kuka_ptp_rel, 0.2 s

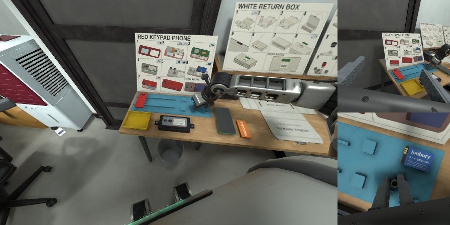R joints 53 69 -71 115 -125 64 46, 447 -297 819, 39 3 -92, 8 -100 0, 16. L joints 7 37 30 117 -74 73 -47, 428 281 1085, 59 -80 -7, -80 -58 -13, 110. Torso joints 378. Base. Camera 113 -25 1247, 61 -21 -77, -33 -95 0

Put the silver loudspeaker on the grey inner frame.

R: GRIP(12.7)
